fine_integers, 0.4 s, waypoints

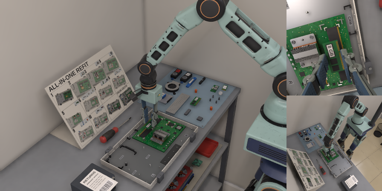R 524 111 73, -1 -1 -100, 100 0 -1, 29. Base. Camera -136 1072 1077, 47 -65 -60, -83 -56 -3
52417,11126,7305,22190,22236,-136,2894,0,0,0

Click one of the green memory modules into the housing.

53132,13384,4979,22215,22275,-48,1291,-1,1,1
